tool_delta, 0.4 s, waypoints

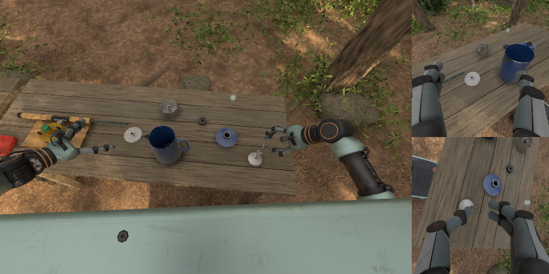R 256 649 319, -48 84 25, -18 -38 91, 27, tips 0 -23 146, 12 22 147, -12 22 147. L -405 592 320, 45 50 74, 81 12 -57, 126, tips 0 75 145, 12 -74 147, -12 -74 147. Base. Camera 862, 0 88 47, 100 0 0

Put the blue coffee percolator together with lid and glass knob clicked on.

R495494526500500500493t500504499i500497500m500497500 L500500500
